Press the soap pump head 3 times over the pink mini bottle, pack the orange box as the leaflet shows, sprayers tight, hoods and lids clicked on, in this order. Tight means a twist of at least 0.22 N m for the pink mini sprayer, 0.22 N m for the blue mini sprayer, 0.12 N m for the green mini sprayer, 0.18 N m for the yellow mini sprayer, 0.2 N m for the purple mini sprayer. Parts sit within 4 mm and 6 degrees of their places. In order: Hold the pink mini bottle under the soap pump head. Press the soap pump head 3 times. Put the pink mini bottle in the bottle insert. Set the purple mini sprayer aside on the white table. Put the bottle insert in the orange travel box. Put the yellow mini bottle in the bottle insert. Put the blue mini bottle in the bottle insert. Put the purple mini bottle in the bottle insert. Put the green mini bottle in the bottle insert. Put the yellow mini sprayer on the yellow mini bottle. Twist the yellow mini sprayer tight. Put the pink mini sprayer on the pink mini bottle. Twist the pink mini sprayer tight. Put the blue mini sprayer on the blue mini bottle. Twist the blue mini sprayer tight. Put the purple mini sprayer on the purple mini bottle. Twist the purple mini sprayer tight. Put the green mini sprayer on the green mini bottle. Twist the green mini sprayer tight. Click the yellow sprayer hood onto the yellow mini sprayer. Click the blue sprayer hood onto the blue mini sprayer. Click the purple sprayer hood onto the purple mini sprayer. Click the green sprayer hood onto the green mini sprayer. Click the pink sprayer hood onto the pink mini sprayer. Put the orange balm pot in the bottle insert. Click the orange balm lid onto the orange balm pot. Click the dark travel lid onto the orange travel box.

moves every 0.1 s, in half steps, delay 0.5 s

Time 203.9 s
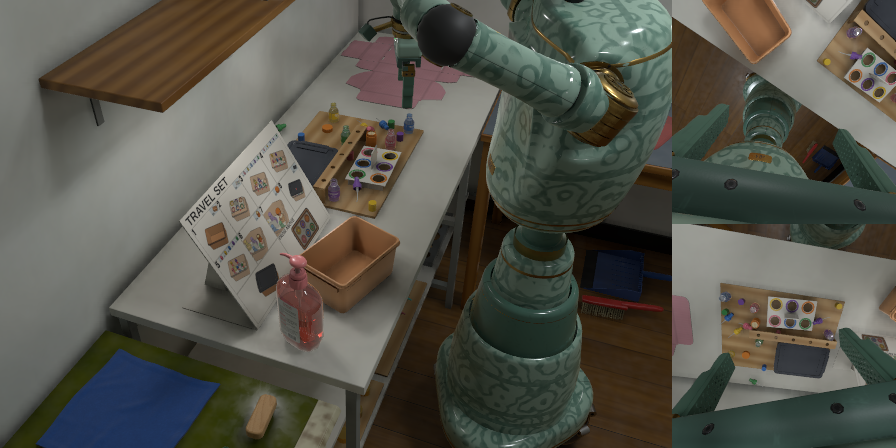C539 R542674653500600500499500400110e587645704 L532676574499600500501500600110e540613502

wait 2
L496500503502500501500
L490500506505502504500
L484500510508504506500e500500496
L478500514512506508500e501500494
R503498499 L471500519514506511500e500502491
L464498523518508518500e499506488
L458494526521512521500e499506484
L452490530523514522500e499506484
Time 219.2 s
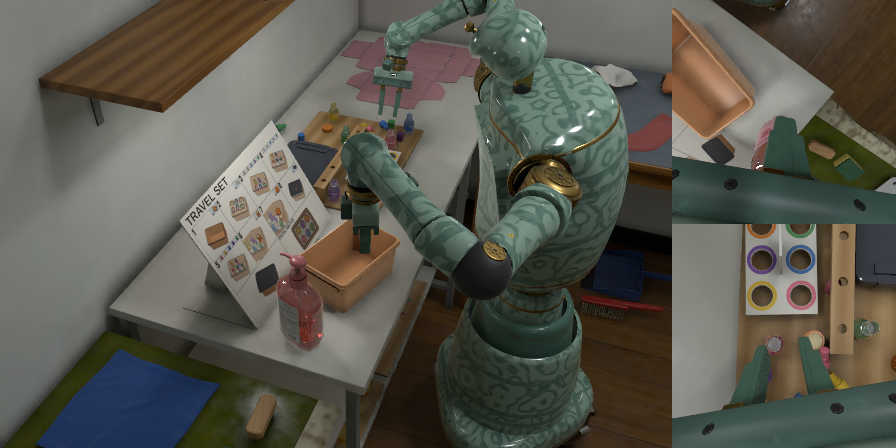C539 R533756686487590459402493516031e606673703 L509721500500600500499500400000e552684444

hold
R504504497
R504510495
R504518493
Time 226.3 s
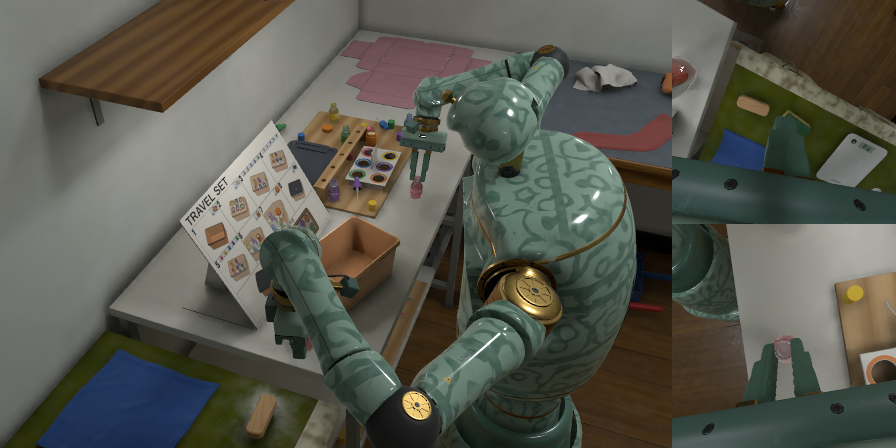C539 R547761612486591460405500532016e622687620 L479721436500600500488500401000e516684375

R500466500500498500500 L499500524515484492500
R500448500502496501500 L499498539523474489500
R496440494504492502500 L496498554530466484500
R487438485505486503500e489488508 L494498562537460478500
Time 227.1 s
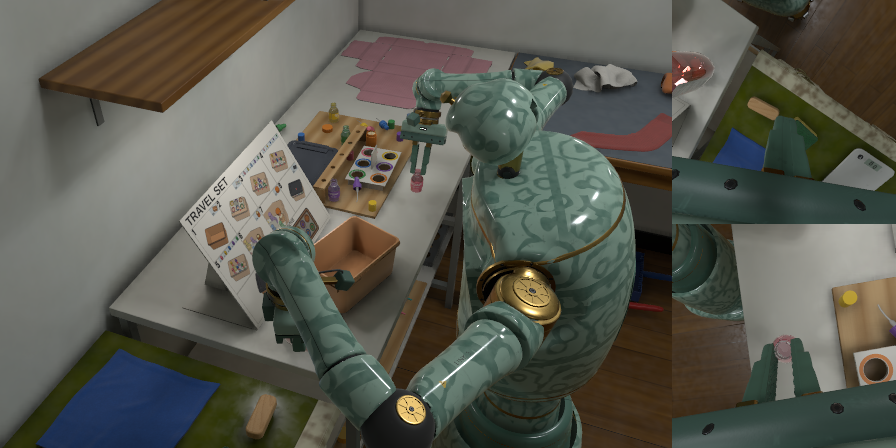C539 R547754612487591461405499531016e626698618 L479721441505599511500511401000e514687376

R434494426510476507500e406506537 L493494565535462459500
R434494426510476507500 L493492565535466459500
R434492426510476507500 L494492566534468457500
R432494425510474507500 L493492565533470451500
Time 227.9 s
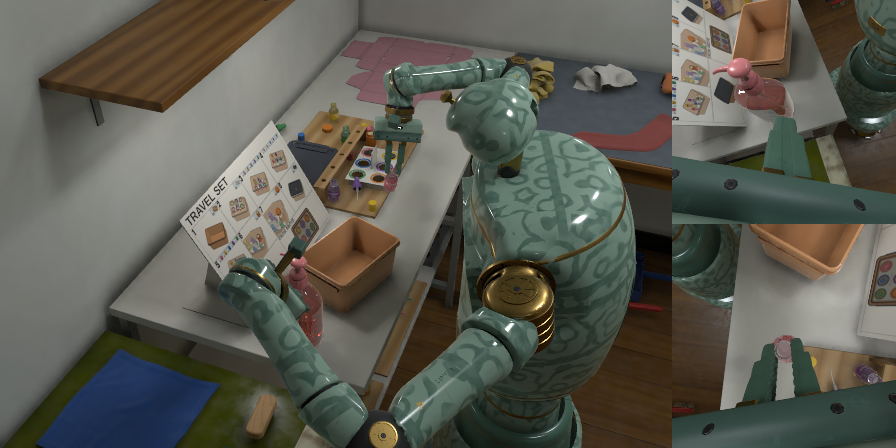C539 R527740590491595471400490500016e601696630 L476719470525570567566538436000e509706382

R431492426509474504500 L495492538519490465500
R432492425509474504500 L499494524513494477500
R434492426509474504500 L500496513508496488500
R433494427509476504500
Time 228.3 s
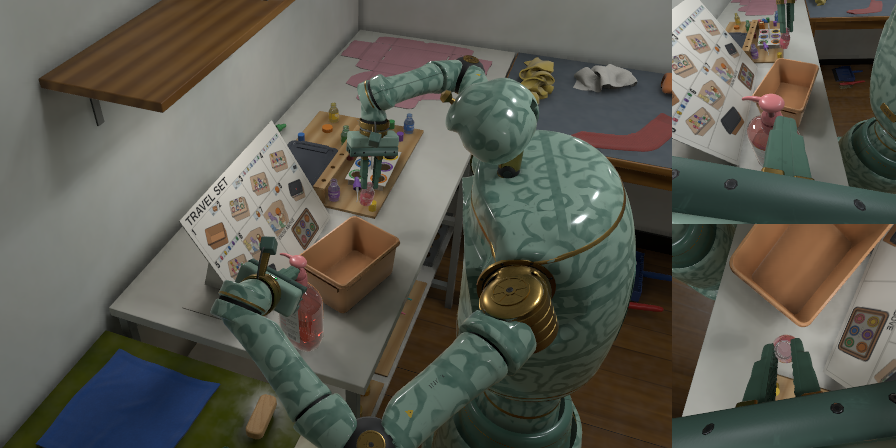C539 R512739574493597477403488480016e572697632 L475717484531541586588520458000e507717387

R431494426508476502500
R429492426508474502500
R430492424508474502500
R431492426508474502500e433496409
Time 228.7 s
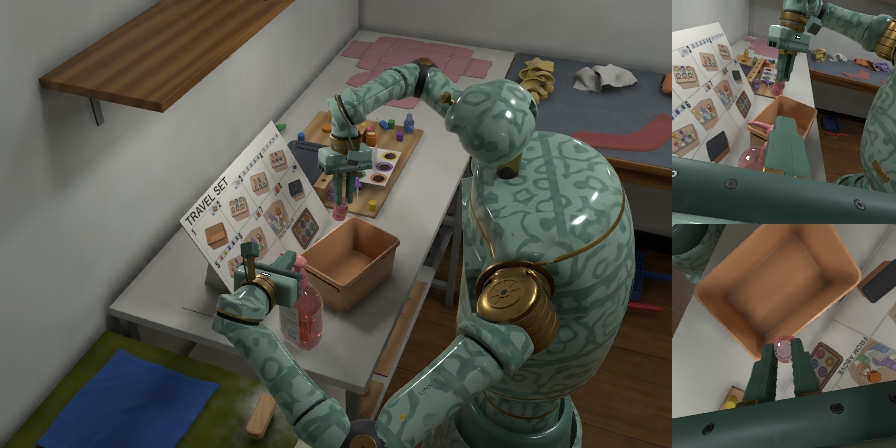C539 R497738557495598483409489460016e545694623 L474716492533519592594501466000e506725392

R431492426508474502500e440500404
R431494426508474502500e446500396
R436494426508474502500e454500393
R445494431508476502500e464506396
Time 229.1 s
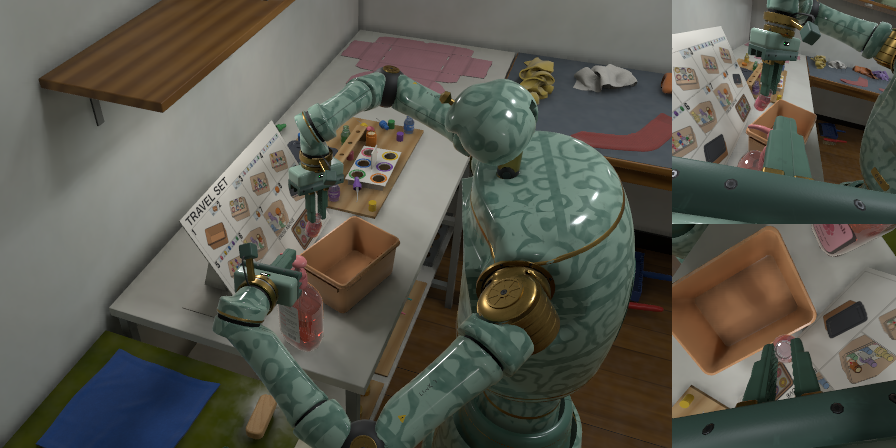C539 R482736541497599489418491443016e524691607 L473716493532517593595500467000e506726393

R462494441505482503500
R483496452504488502500
R499496466502492501500
R509498482
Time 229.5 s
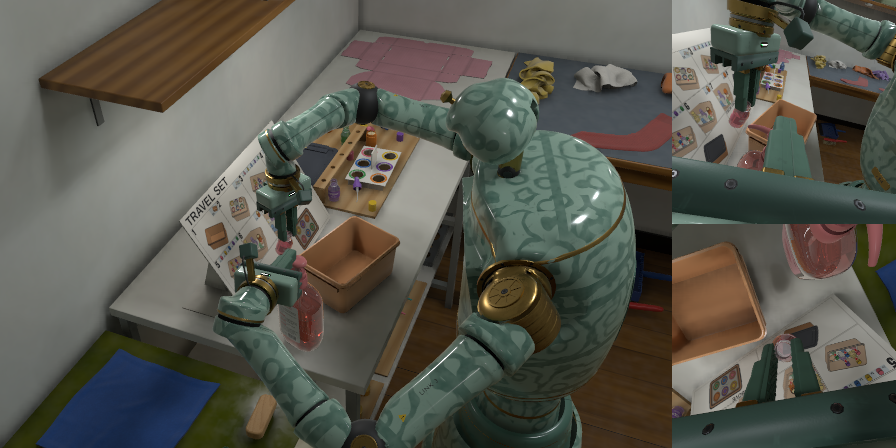C539 R467735525500600495431496428016e510690585 L473716493532518593595500467000e506726393

R510498494
hold
hold
R500500500
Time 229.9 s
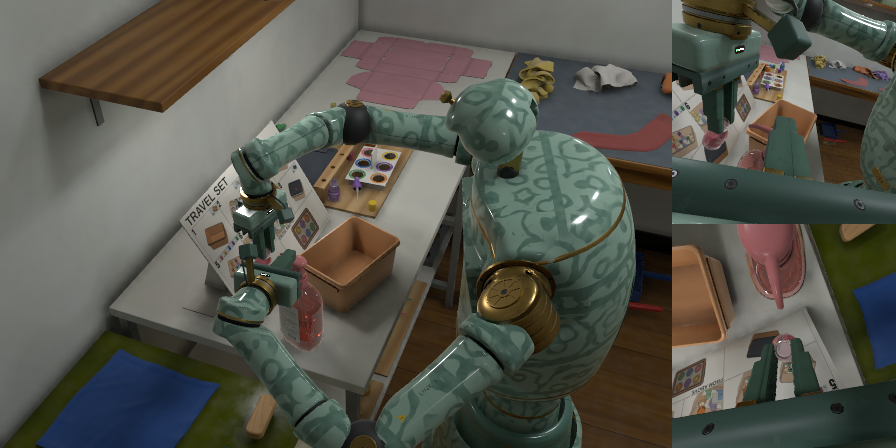C539 R459734511501600500442500418016e505690567 L473716493532518593595500467000e506726393

hold
R503500499 L503498504
R508498497502504501500 L505498507
R512498495502508501500 L508500511
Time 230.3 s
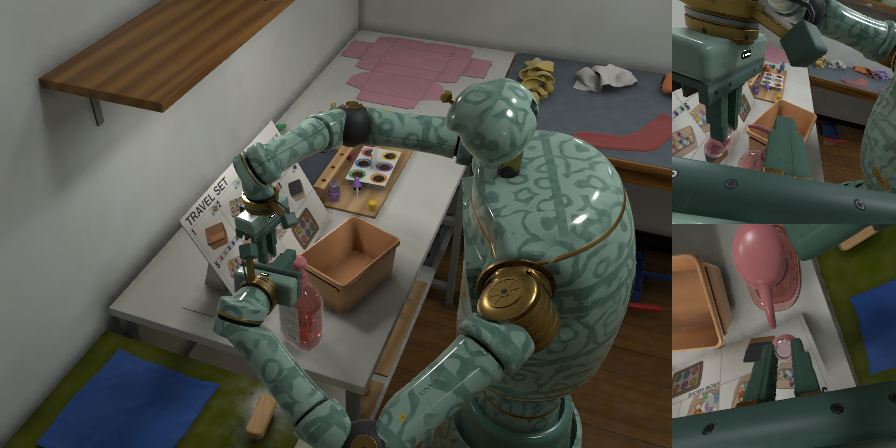C539 R460734509500600500443500418016e504690565 L473716493532518593595500467000e506726393

R515498492500510500500 L510502516
R518500491498510499500 L511504519
R519500489500508500500 L509508518
R519500489500506500500 L506508514
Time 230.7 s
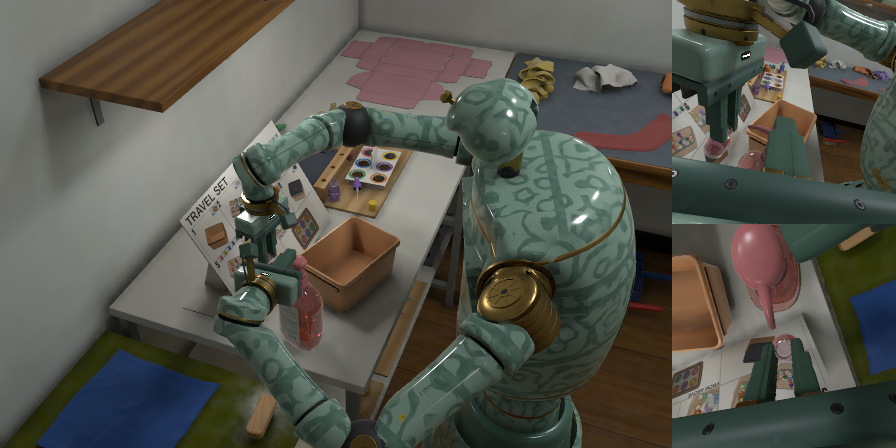C539 R460734508500600500443500418016e504690565 L474716493532518593595500467000e506726393

R515498487 L505504509
R511498492 L503502504
R507498495
R505498498
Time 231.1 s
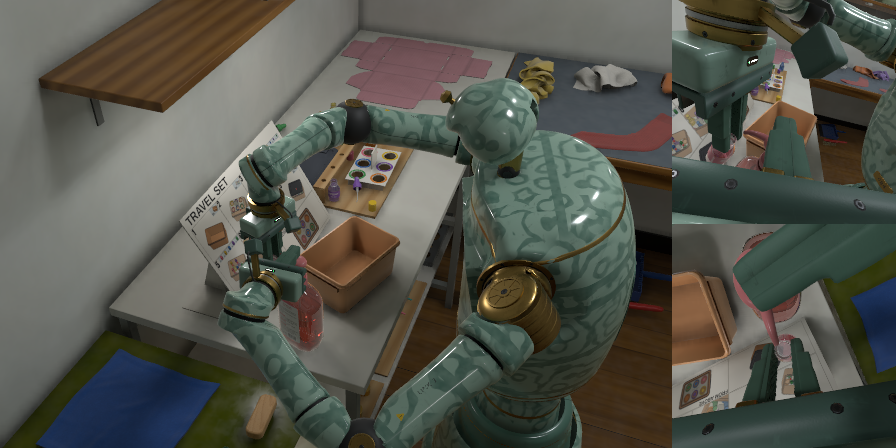C539 R464734506500600500437500422016e505689566 L475717497532518593594500467000e506727394

hold
hold
hold
R501500498
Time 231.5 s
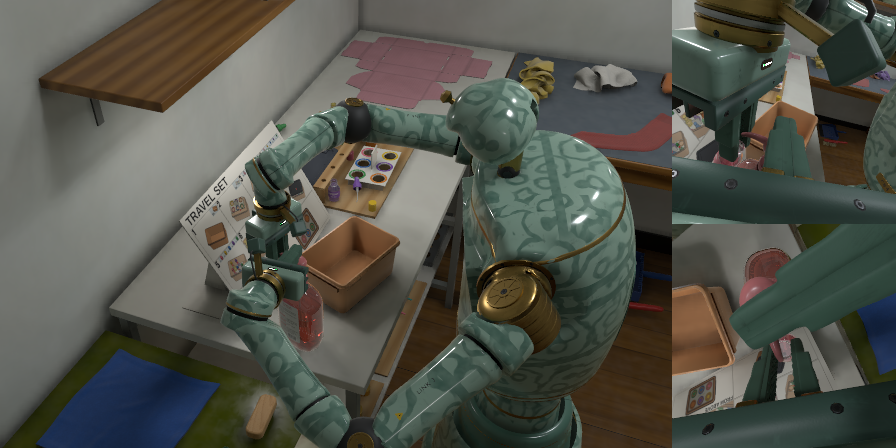C539 R466734504500600500436500423016e505688565 L476718498532517593594500467000e506728395

hold
L502502501
L502504501
L502508501
L501512498
L501514498
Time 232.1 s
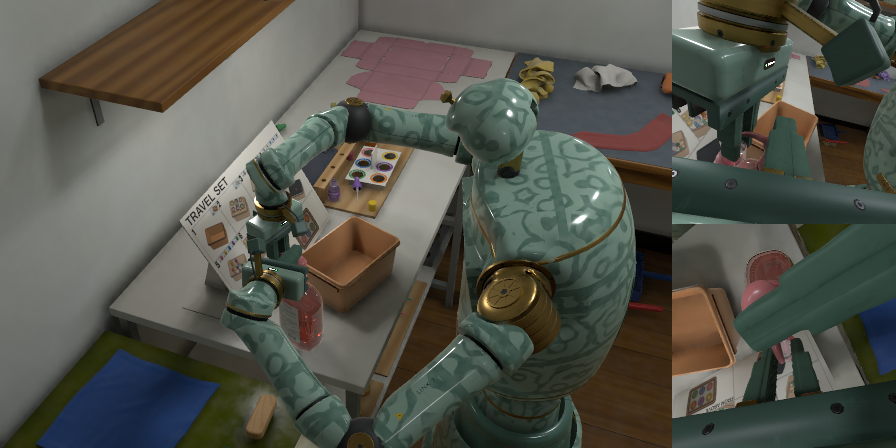C539 R466734504500600500436500423016e505688565 L476718498532518593595500467000e506728395

L502516501
L502520501
L502524501
L500524500
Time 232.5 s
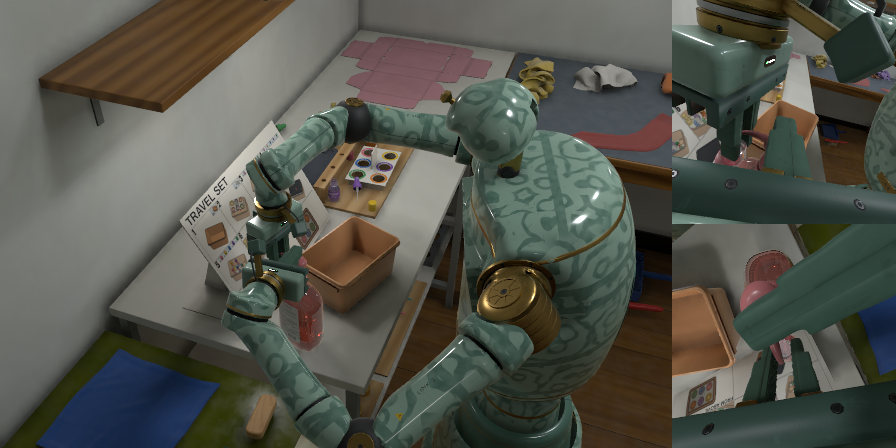C539 R466734504500600500436500423016e505688565 L476719498532518593595500467000e506728395

L500522500
L500520500
L502518501
hold
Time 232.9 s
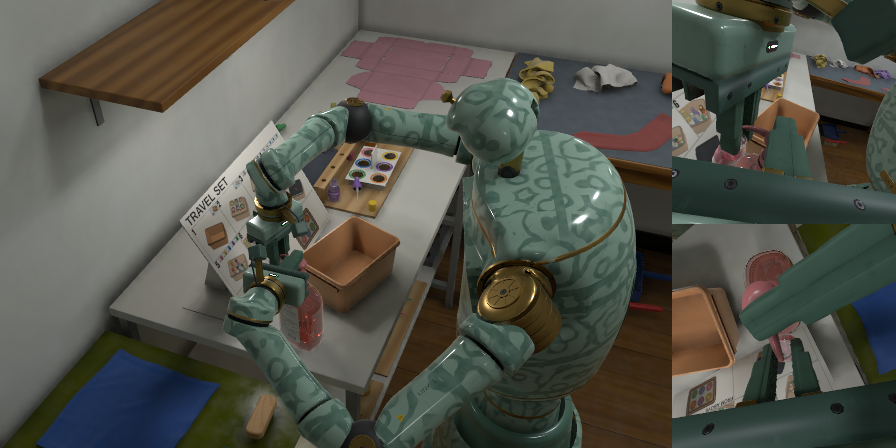C539 R466734504500600500436500423016e505688565 L476722498532517593595500467000e507730395

L500516500
L500512500
L500508500
L500498500
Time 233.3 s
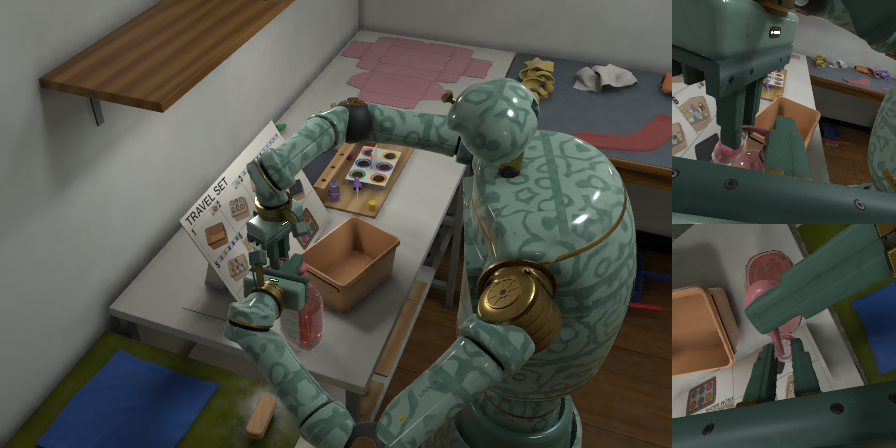C539 R466734504499600500436500423016e505688565 L476724498532516593595501467000e507731395

L500488500
L500484500
L500482500
L502486501
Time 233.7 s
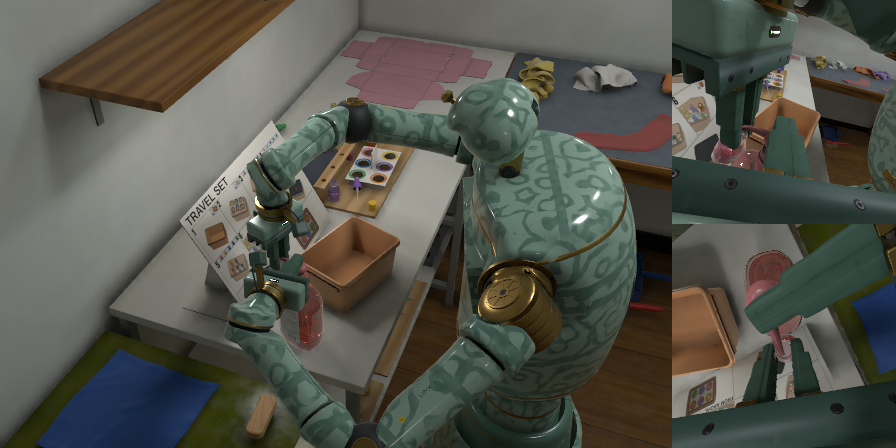C539 R466734504499600500436500423016e505688565 L476724498532515593595500467000e507731395

L502488501
hold
hold
hold
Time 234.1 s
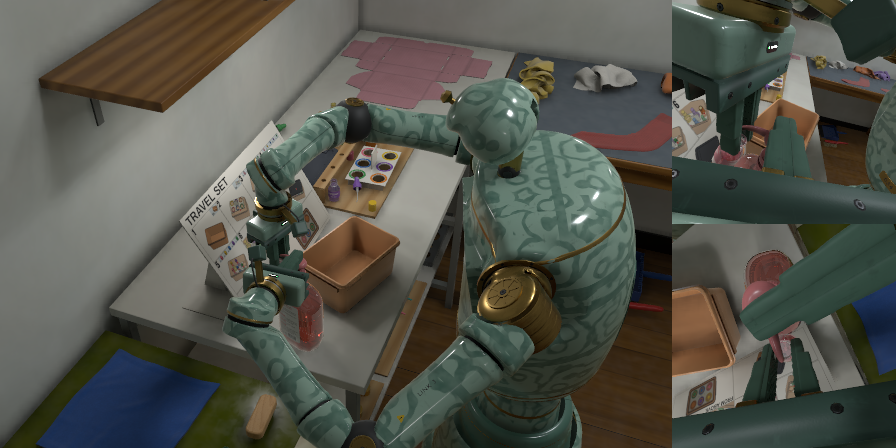C539 R466734504500600500436500423016e505688565 L476721498532516593595500467000e506729395

L502502501
L502508501
L501512498
L501514498
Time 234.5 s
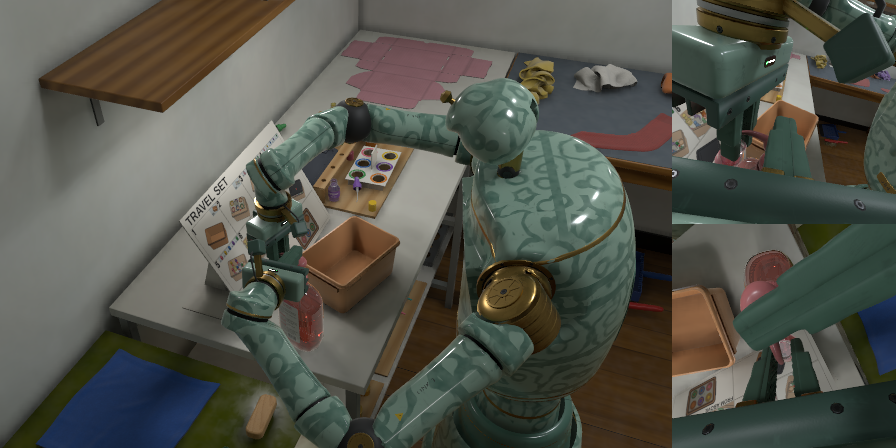C539 R466734504500600500436500423016e505688565 L476718498532518593595500467000e506728395

L502516501
L502520501
L500524500
L500524500
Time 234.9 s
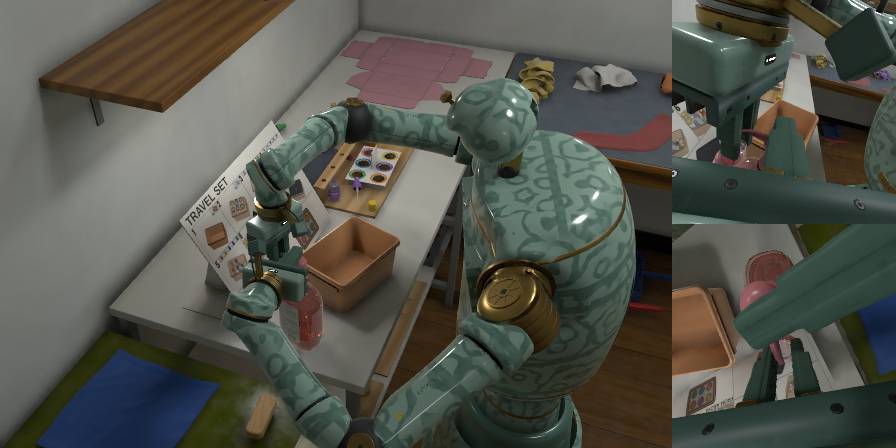C539 R466734504500600500436500423016e505688565 L476720498532518593595500467000e506729395

L500522500
L500520500
L502518501
hold
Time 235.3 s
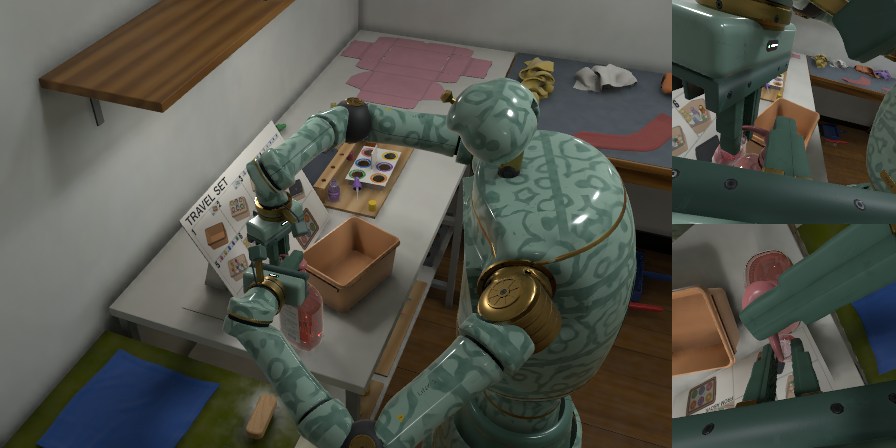C539 R466734504500600500436500423016e505688565 L476722498532517593595500467000e507730395

L500516500
L500512500
L500508500
L500498500
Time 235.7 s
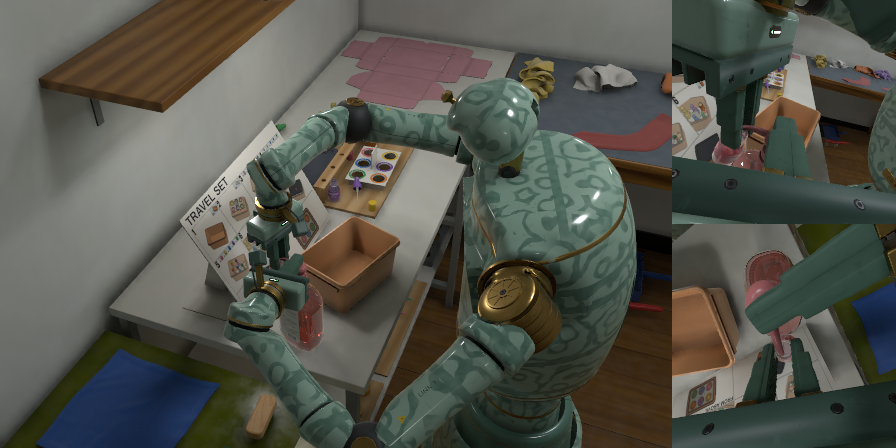C539 R466734504499600500436500423016e505688565 L476724498532516593595501467000e507731395

L500488500
L500484500
L500482500
L502486501
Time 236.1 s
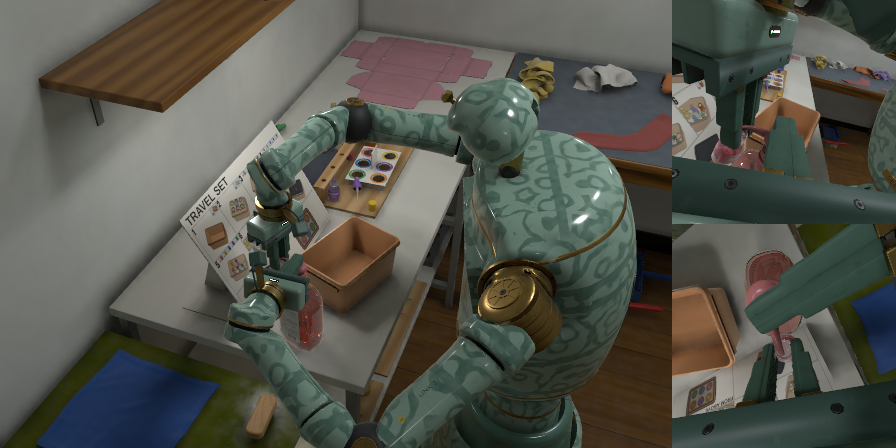C539 R466734504499600500436500423016e505688565 L476724498532515593595501467000e507731395

L502488501
hold
hold
hold
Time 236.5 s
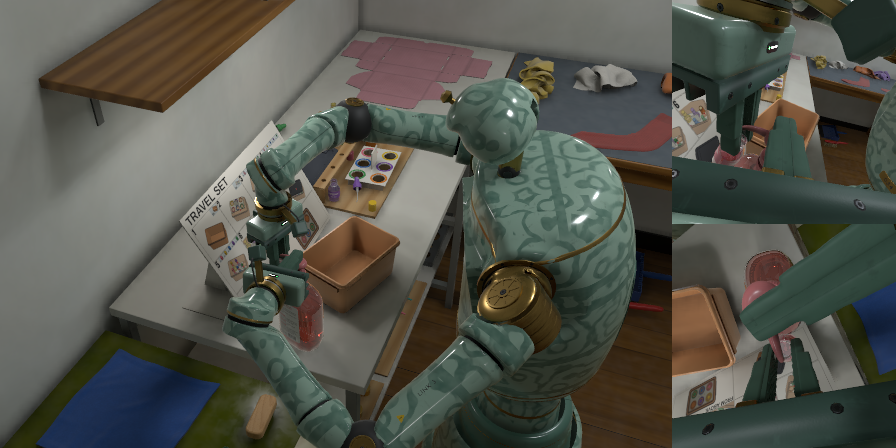C539 R466734504500600500436500423016e505688565 L476720498532517593595500467000e506729395

L503504499
L503508499
L500512500
L500514500
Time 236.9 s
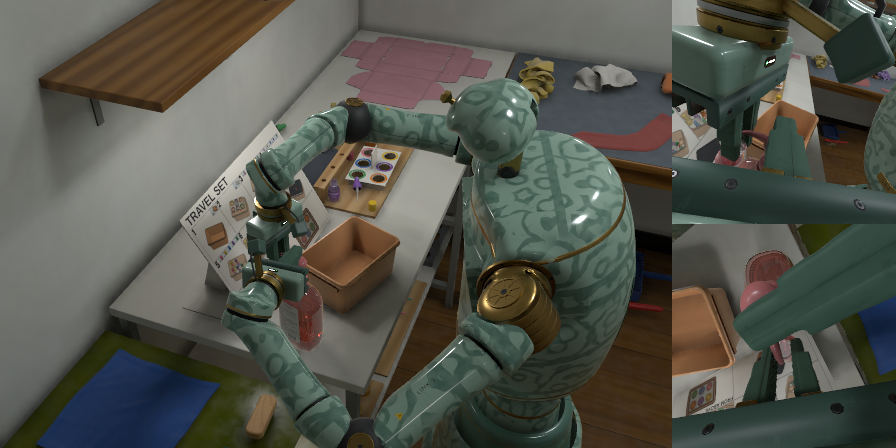C539 R466734504500600500436500423016e505688565 L476718498532518593595500467000e506728395

L502516501
L502520501
L500522500
L500524500
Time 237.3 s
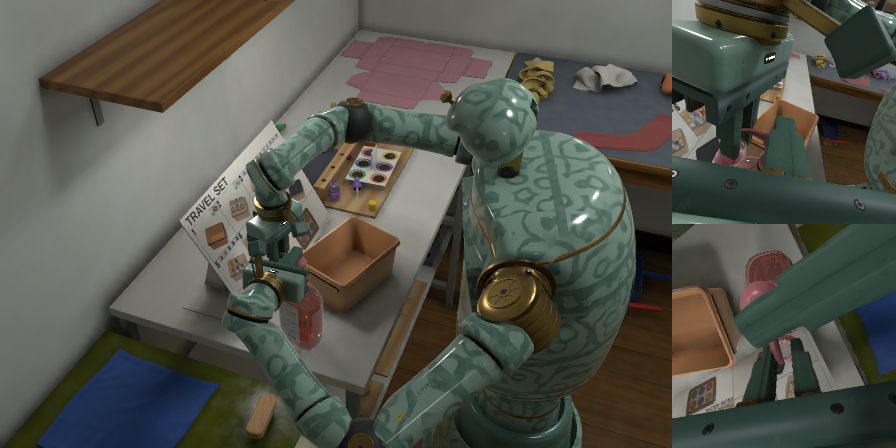C539 R466734504500600500436500423016e505688565 L476719498532518593595500467000e506728395

L500522500
L502520501
L502518501
hold
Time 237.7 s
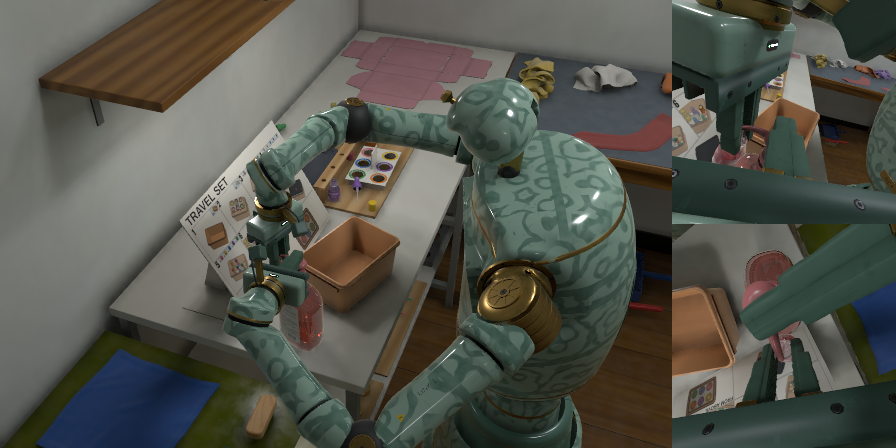C539 R466734504500600500436500423016e505688565 L476722498532517593595500467000e506729395

L500516500
L500512500
L500508500
L500498500
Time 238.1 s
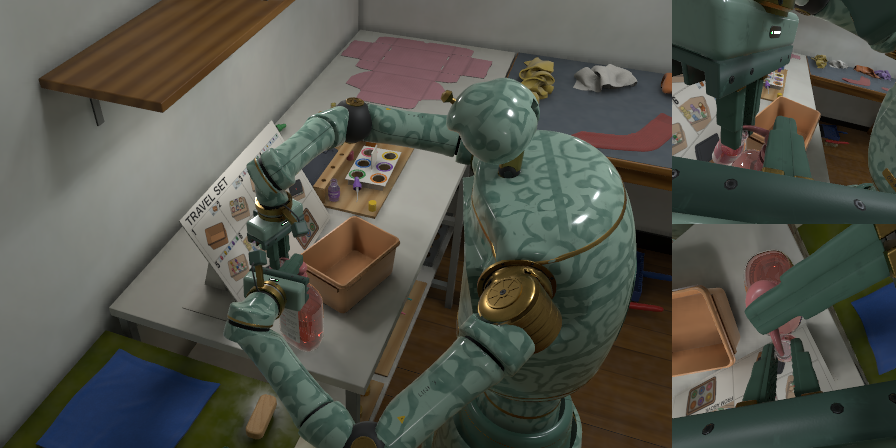C539 R466734504500600500436500423016e505688565 L476724498532516593595501467000e507731395

L500488500
L500484500
L500482500
L500486500
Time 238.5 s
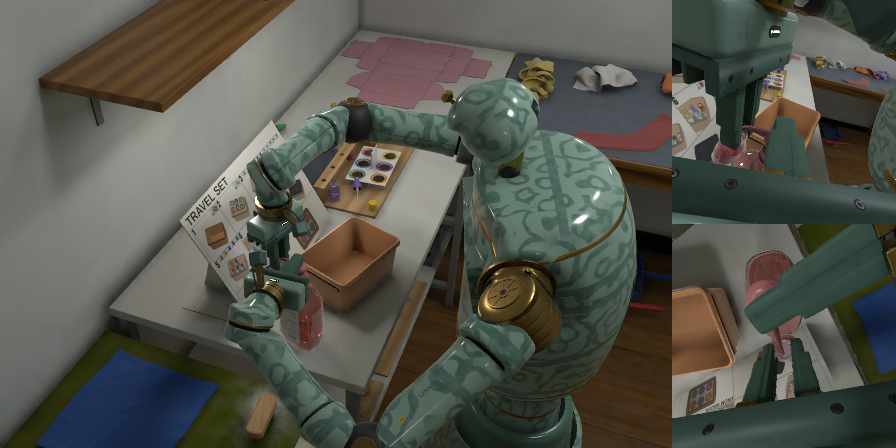C539 R466734504499600500436500423016e505688565 L476724498532515593595501467000e507731395

L502488501
hold
hold
L501498498
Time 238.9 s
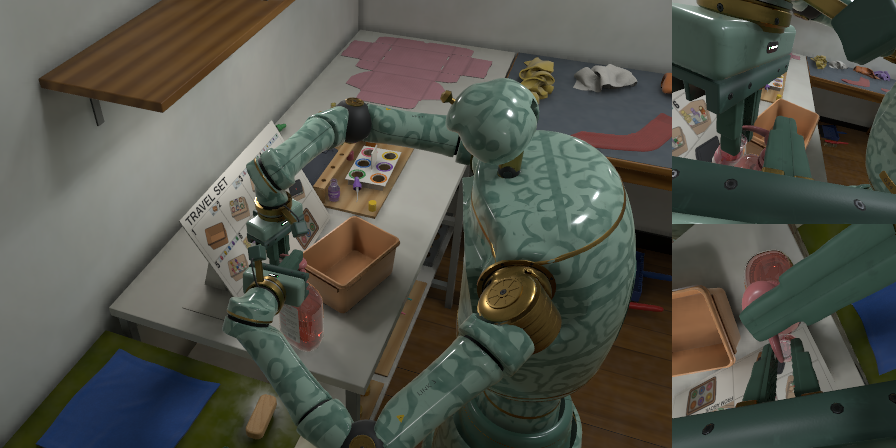C539 R466734504500600500436500423016e505688565 L476721498532517593595500467000e506729395

hold
hold
L502500501
hold
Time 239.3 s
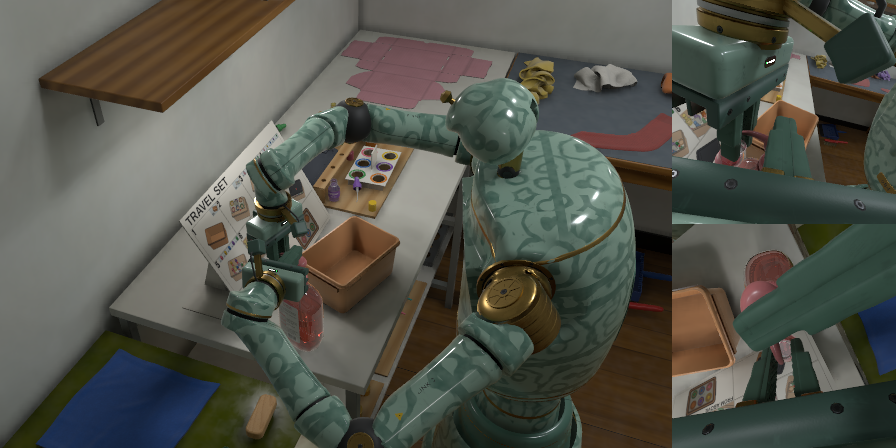C539 R466734504500600500436500423016e505688565 L476718498532518593595500467000e506728395

hold
hold
hold
hold
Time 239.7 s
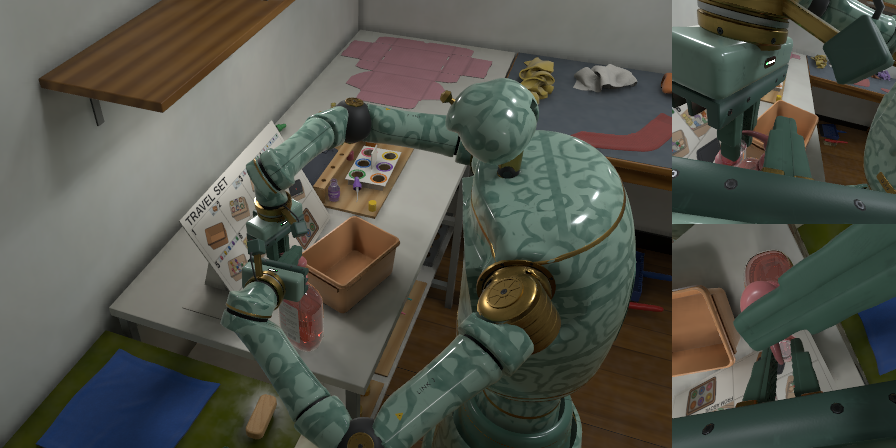C539 R466734504500600500436500423016e505688565 L476718498532518593595500467000e506728395

hold
hold
hold
hold
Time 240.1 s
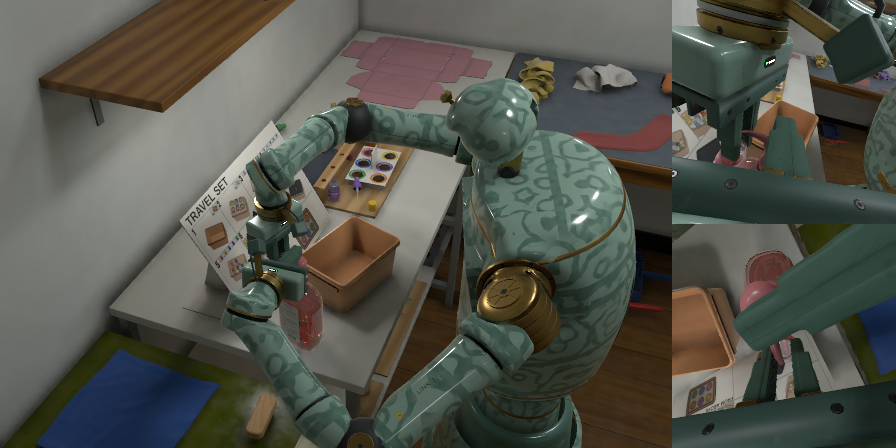C539 R466734504500600500436500423016e505688565 L476718498532518593595500467000e506728395

hold
hold
hold
hold
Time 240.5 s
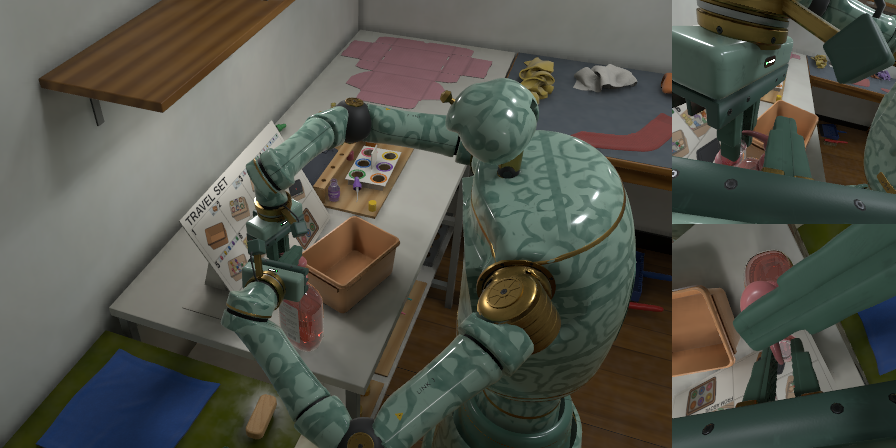C539 R466734504500600500436500423016e505688565 L476718498532518593595500467000e506728395

hold
hold
hold
hold
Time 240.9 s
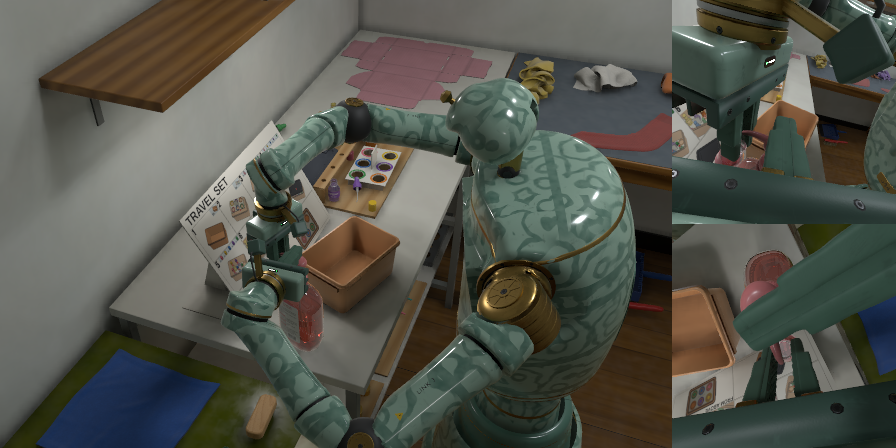C539 R466734504500600500436500423016e505688565 L476718498532518593595500467000e506728395

hold
hold
hold
hold
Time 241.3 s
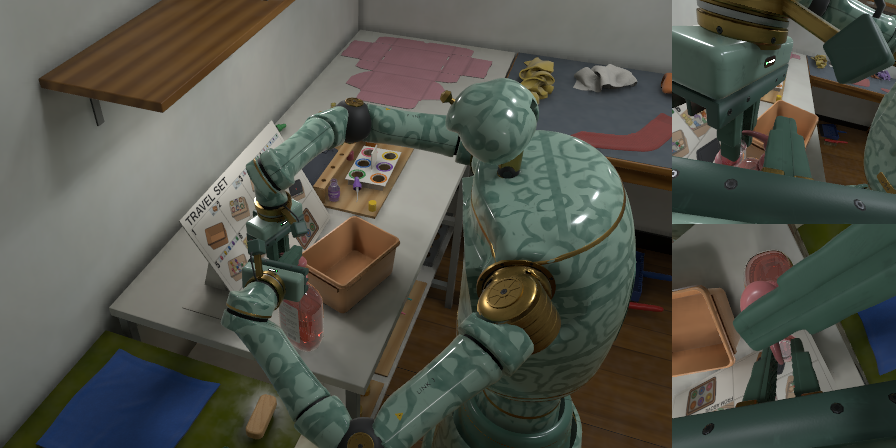C539 R466734504500600500436500423016e505688565 L476718498532518593595500467000e506728395

hold
hold
hold
hold
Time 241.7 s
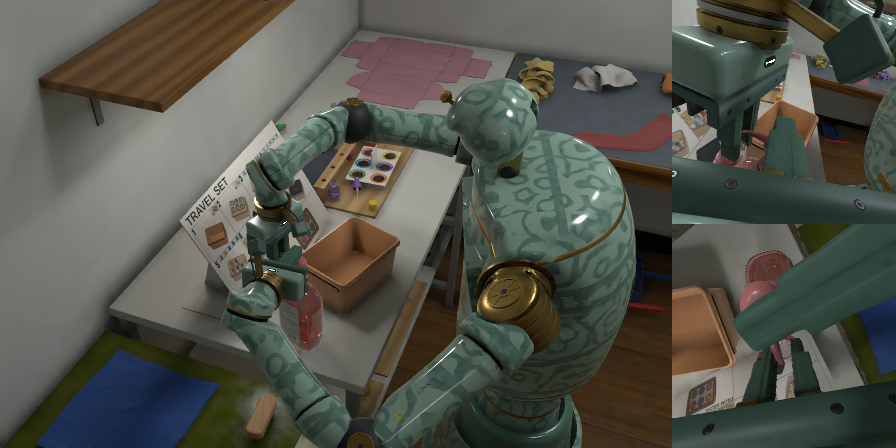C539 R466734504500600500436500423016e505688565 L476718498532518593595500467000e506728395

hold
hold
hold
hold
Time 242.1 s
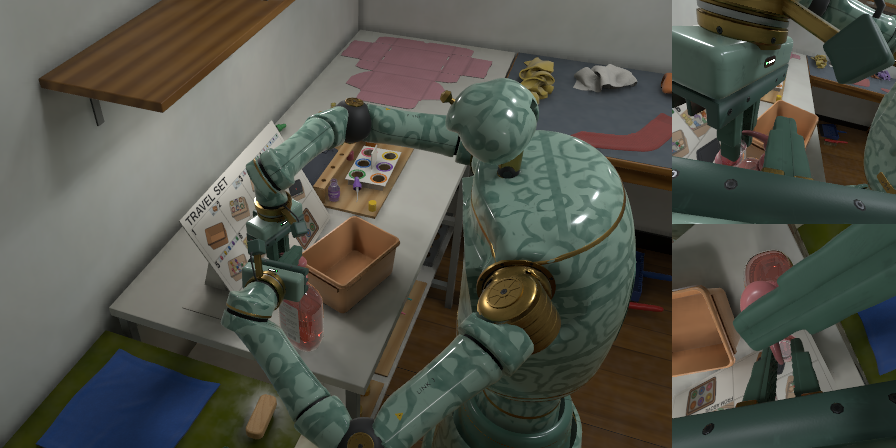C539 R466734504500600500436500423016e505688565 L476718498532518593595500467000e506728395

hold
hold
hold
hold
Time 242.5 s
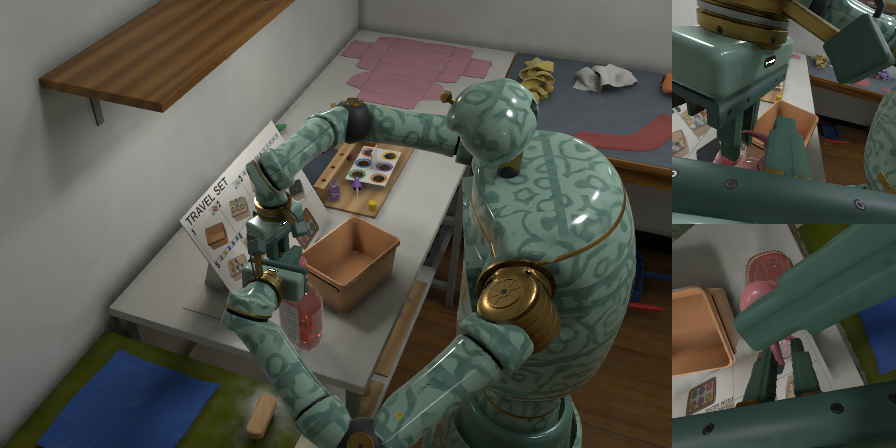C539 R466734504500600500436500423016e505688565 L476718498532518593595500467000e506728395

hold
hold
hold
hold
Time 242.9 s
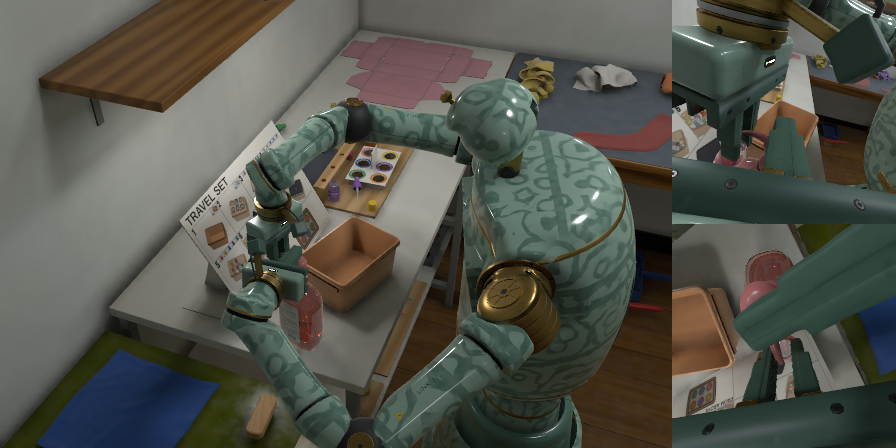C539 R466734504500600500436500423016e505688565 L476718498532518593595500467000e506728395

hold
hold
hold
hold
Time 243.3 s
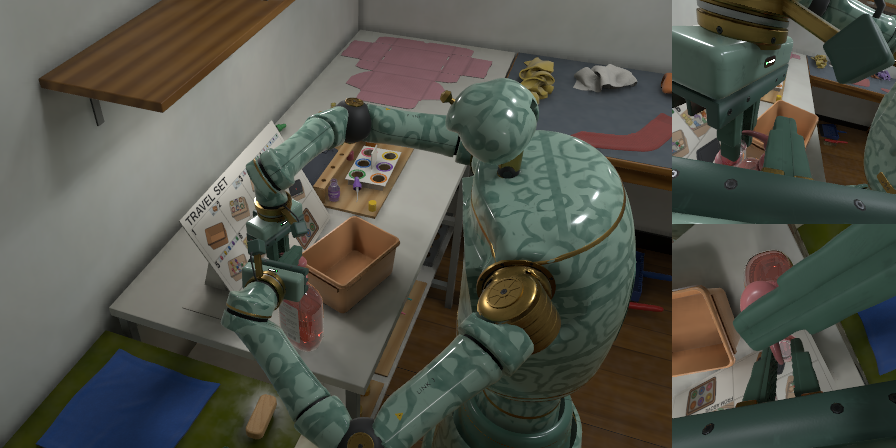C539 R466734504500600500436500423016e505688565 L476718498532518593595500467000e506728395

hold
hold
hold
hold
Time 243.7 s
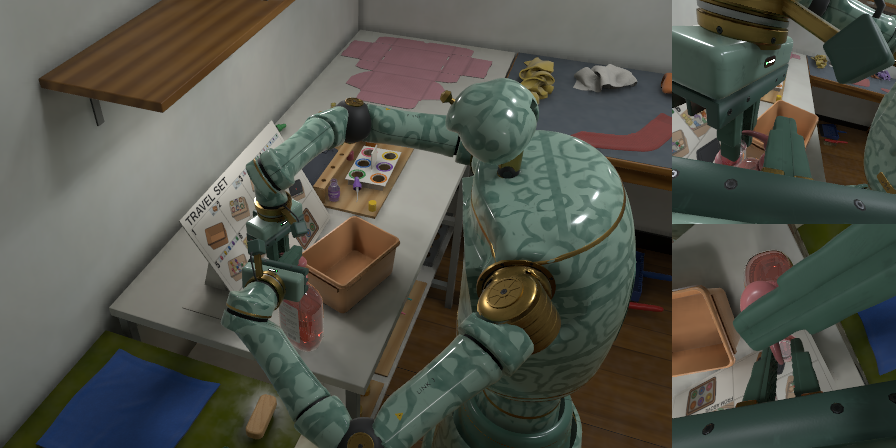C539 R466734504500600500436500423016e505688565 L476718498532518593595500467000e506728395

hold
hold
hold
hold
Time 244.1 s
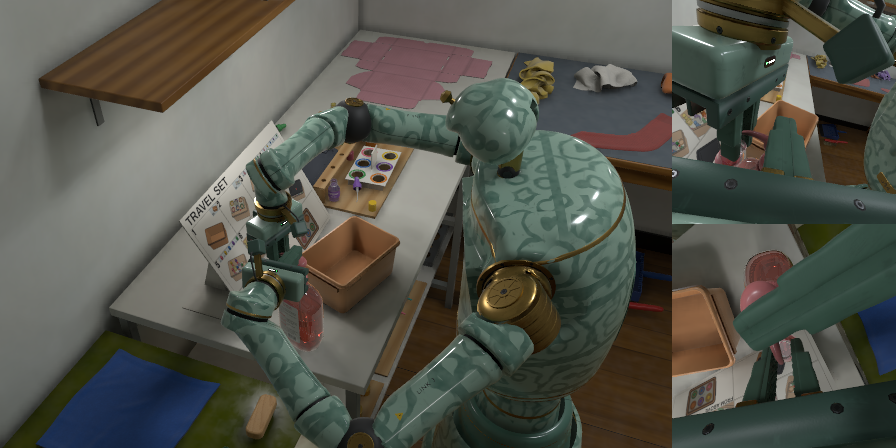C539 R466734504500600500436500423016e505688565 L476718498532518593595500467000e506728395

hold
hold
hold
hold
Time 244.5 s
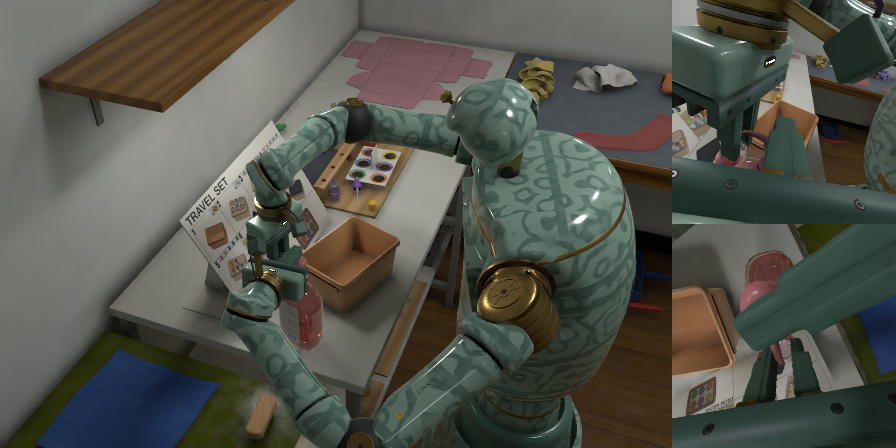C539 R466734504500600500436500423016e505688565 L476718498532518593595500467000e506728395

hold
hold
hold
hold
